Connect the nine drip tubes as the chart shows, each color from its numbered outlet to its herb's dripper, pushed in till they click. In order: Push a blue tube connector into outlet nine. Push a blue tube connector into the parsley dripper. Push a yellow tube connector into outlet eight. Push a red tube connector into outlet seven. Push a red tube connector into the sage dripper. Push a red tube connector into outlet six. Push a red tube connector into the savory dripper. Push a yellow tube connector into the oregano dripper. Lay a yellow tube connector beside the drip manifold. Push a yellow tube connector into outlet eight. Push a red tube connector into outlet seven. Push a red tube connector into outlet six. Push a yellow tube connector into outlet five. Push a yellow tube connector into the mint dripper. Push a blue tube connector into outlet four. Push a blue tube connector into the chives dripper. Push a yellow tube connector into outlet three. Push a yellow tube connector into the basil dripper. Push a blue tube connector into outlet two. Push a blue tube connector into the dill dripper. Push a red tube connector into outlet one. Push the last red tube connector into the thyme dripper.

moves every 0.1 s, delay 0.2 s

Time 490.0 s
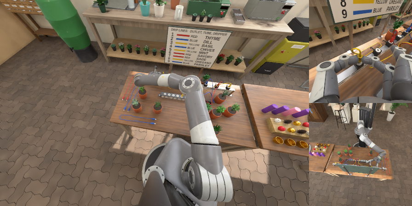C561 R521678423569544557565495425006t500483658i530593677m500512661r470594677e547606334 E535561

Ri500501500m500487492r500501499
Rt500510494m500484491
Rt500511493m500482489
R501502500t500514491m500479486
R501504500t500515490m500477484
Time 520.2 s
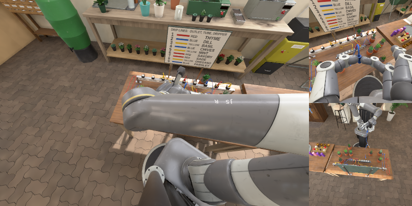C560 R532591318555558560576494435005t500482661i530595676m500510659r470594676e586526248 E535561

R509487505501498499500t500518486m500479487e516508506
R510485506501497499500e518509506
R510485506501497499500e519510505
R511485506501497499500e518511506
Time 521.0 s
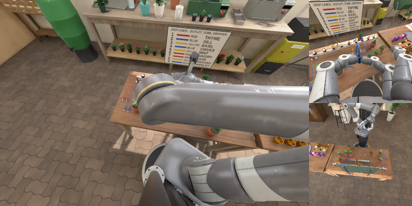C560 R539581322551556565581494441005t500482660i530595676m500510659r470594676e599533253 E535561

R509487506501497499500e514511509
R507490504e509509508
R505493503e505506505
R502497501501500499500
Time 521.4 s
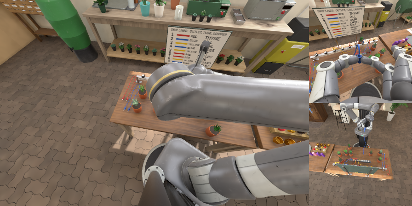C560 R544575325549555568583494445005t500482660i530595676m500511660r470594676e606539257 E535561

hold
hold
hold
hold
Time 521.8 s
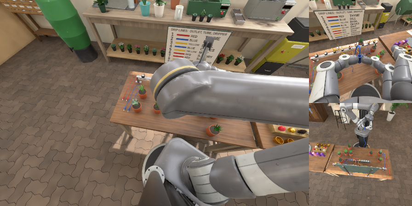C560 R545573325549554569583494445005t500483660i530595676m500511661r470594676e608540258 E535561

hold
Rm500476484
hold
hold
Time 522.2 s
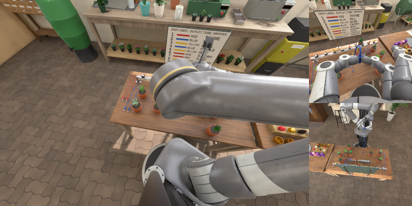C560 R545573325549554569583494445005t500484659i530595676m500512662r470594676e608540258 E535561

Rm500475481
hold
Rt500514491
hold
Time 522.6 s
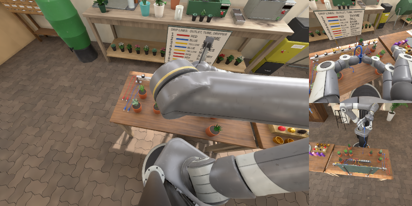C560 R545573325549554569583494445005t500485657i530595676m500513663r470594676e608540258 E535561

hold
hold
Rm500474480
hold
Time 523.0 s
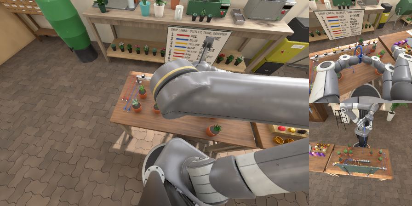C560 R545573325549554569583494445005t500485657i530595676m500513663r470594676e608540258 E535561

hold
hold
hold
Rt500514492m500473479
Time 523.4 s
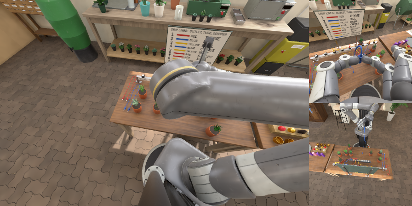C560 R545573325549554569583494445005t500485657i530595676m500513663r470594676e608540258 E535561

hold
hold
hold
hold
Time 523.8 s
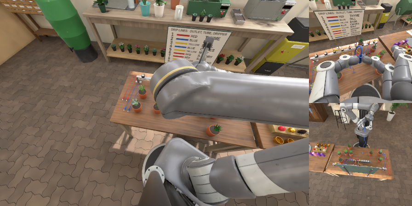C560 R545573325549554569583494445005t500484657i530595676m500513663r470594676e608540258 E535561

hold
Rt500514492m500473478
hold
hold
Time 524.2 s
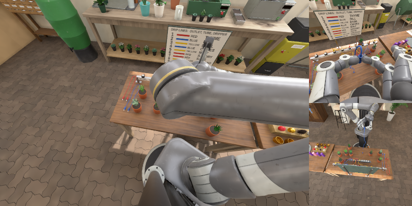C560 R545573325549554569583494445005t500484657i530595676m500513663r470594676e608540258 E535561

hold
hold
hold
hold
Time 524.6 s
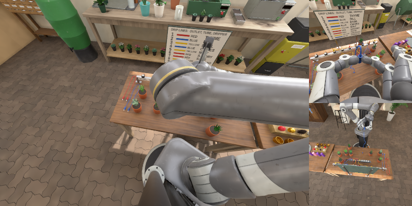C560 R545573325549554569583494445005t500483659i530595676m500512662r470594676e608540258 E535561

hold
Rt500517488m500477484
hold
hold
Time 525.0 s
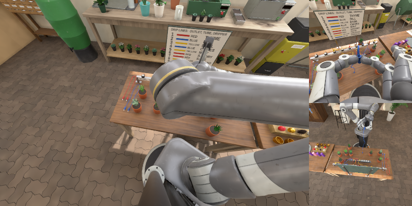C560 R545573325549554569583494445005t500482661i530595676m500510659r470594676e608540258 E535561

hold
hold
hold
Rt500518487m500478486
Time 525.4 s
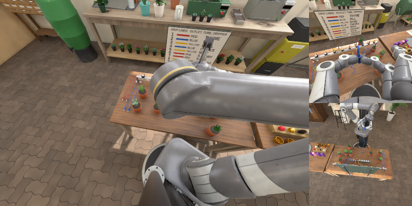C560 R545573325549554569583494445005t500482661i530595676m500510659r470594676e608540258 E535561

hold
hold
hold
hold
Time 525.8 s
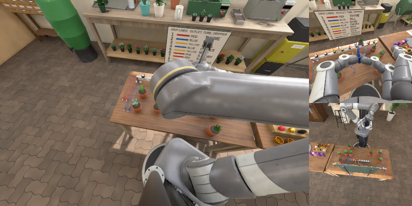C560 R545573325549554569583494445005t500482661i530595676m500510659r470594676e608540258 E535561

hold
hold
hold
hold
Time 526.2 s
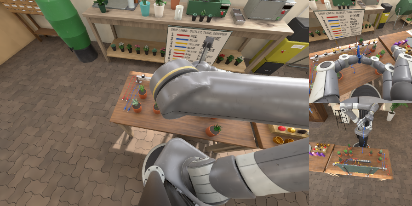C560 R545573325549554569583494445005t500482661i530595676m500510659r470594676e608540258 E535561

Rt500518486m500479487
hold
hold
hold
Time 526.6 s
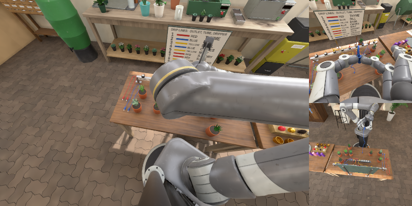C560 R545573325549554569583494445005t500482661i530595676m500510659r470594676e608540258 E535561

hold
hold
hold
hold
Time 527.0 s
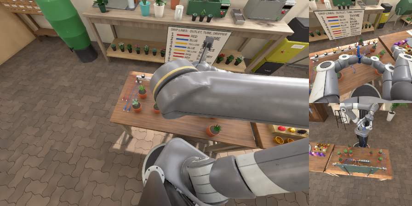C560 R545573325549554569583494445005t500482661i530595676m500510659r470594676e608540258 E535561

Rt500518485m500479488
hold
hold
hold
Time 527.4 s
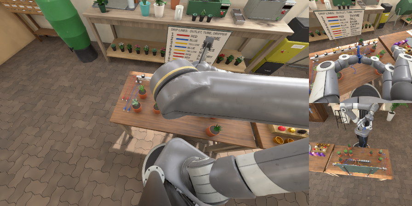C560 R545573325549554569583494445005t500482660i530595676m500511660r470594676e608540258 E535561

hold
Rt500517487m500477484
Rt500516489m500475482
hold
